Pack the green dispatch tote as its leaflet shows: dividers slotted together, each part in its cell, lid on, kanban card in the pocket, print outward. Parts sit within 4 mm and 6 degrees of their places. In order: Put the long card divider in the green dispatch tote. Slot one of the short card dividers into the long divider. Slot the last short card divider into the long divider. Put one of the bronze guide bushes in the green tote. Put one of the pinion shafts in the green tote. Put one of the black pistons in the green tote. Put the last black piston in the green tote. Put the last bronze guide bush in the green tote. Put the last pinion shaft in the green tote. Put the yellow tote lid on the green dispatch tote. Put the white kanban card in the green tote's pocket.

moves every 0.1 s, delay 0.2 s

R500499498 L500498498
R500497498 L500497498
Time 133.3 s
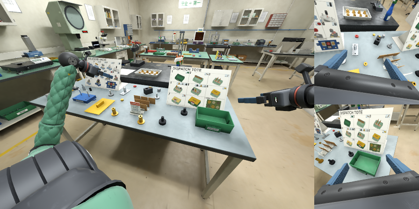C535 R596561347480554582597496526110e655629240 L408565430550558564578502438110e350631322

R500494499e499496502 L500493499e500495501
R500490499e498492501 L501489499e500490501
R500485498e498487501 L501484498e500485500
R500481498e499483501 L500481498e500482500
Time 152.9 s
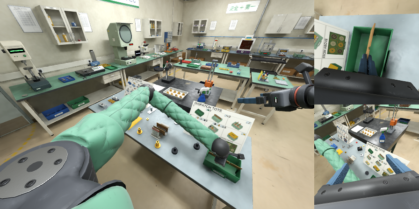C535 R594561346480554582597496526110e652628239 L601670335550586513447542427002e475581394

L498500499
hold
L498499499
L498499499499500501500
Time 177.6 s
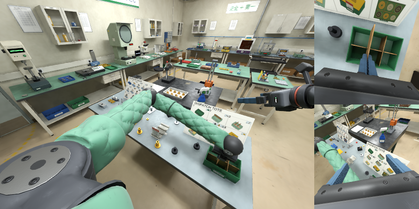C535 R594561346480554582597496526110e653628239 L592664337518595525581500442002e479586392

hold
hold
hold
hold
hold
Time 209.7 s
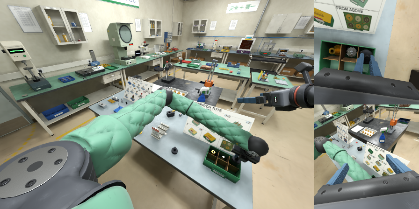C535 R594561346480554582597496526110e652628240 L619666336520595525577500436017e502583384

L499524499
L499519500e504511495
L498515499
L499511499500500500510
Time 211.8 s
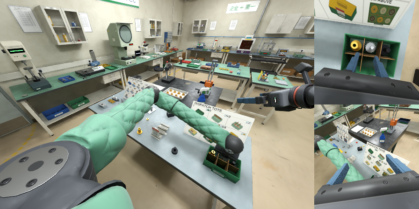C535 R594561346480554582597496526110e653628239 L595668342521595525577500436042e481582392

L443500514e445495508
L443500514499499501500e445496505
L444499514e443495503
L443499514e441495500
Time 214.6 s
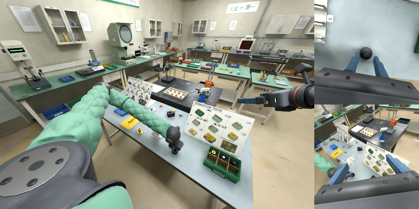C535 R595561346480554582597496526110e653628239 L528677361518596523577500437042e409577392

L502506501
hold
hold
L500498498500500500460
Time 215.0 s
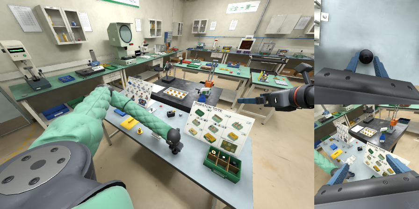C535 R595561346480554582597496526110e653628239 L529682362518596523577500437042e411580392

L500499499500500500460
L500499499500500500460
L500499499500499500463
hold
L500498498500500500500
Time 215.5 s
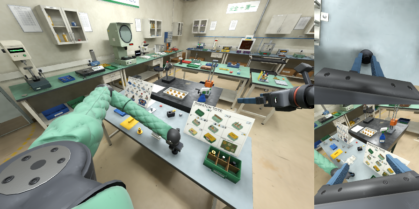C535 R595561346480554582597496526110e653628239 L529682362519596523577500437018e411580392

L500496498
L500483498
L502468498e500486502
L509457496e506480505
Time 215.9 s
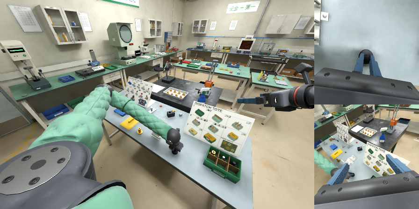C535 R595561346480554582597496526110e653628239 L528682362518596522578500437017e410580392

L518453492e517481507
L530462487e533487510
L540475484e549494511
L548486481e558500511
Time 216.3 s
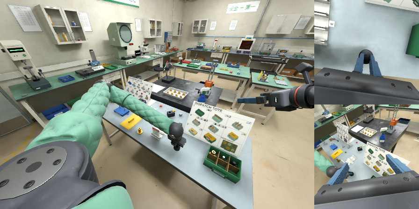C535 R595561346480554582597496526110e654628239 L534664360519596523578500437017e416571394

L551494480500501500500e562505508
L550497480e562508504
L548498480e560508501
L549498479e559508499
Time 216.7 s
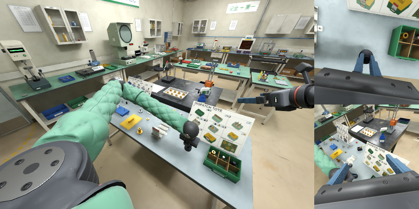C535 R595561346480554582597496526110e653628239 L553660353518596522577500437017e439572398

L550498479e559508496
L548499480e555508494
L543501482e550508492
L530506487501501499500
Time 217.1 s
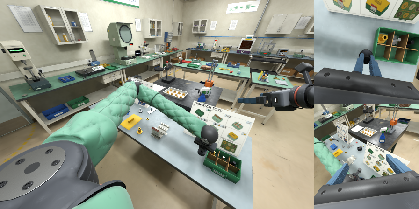C535 R594561346480554582597496526110e653628239 L571660346518596522577500436017e458574397

L516508493
L505506498
hold
hold
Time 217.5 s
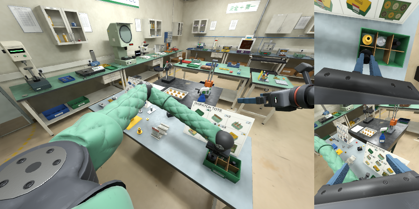C535 R594561346480554582597496526110e652628239 L584663341519596523577500436017e472577395

hold
L499499499
hold
hold
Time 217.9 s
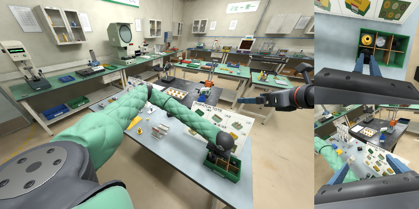C535 R594561346480554582597496526110e653628239 L585663341519595523577500436017e473578395

hold
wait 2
L498498500
hold
hold
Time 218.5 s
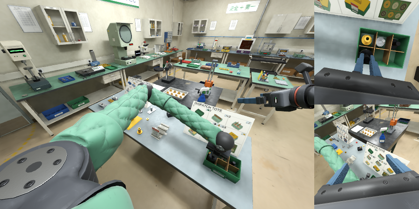C535 R594561346480554582597496526110e653628239 L585663341519595523577500436017e473578395

hold
L498508500
L498518500
L499526499500500499500
L499527499e503517496
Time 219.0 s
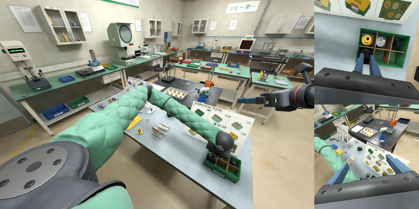C535 R594561346480554582597496526110e653628239 L585666341519596523577500436017e473581394

L498526500e504515496
L499520500e502513497
L499516499e502512497
L498512499500500500510e503509497
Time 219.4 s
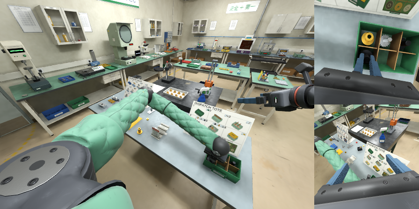C535 R594561346480554582597496526110e653628239 L585676341520595523577500436017e473585393

L498506499500500500508
hold
hold
hold
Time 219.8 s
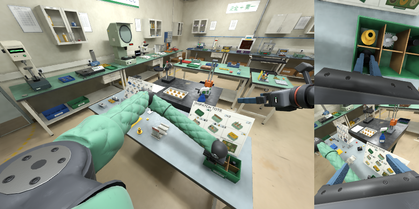C535 R594561346480554582597496526110e653628239 L585682341520595523577500436027e474588393

L499498500
hold
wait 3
L499482500
L496466501500500500523
